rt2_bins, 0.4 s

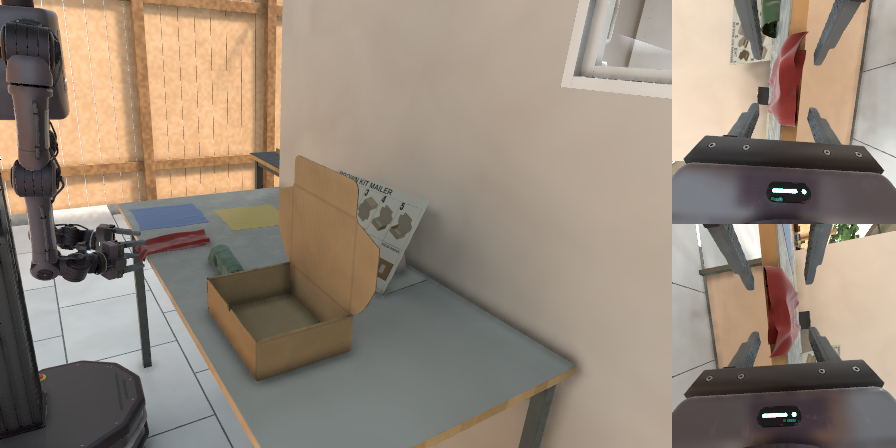R 285 -45 800, 89 45 -12, 13 1 99, 70. L 280 40 799, 94 -33 -12, -13 -1 -99, 70. Base. Camera 137 -1573 1461, 46 82 -34, 88 -47 6

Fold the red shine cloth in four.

0 132 128 127 129 125 128 92 132 128 128 127 125 128 92 128 128 128
